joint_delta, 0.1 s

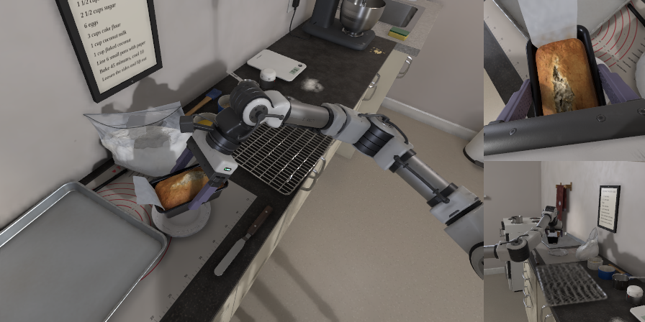R joints -17 93 -68 83 -84 73 -8, 500 605 1045, -21 60 -77, 94 33 0, 89. Torso joints 571. Camera 139 596 1537, 64 -19 -75, -19 -98 8

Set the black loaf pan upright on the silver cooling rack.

R582492518579484516559490
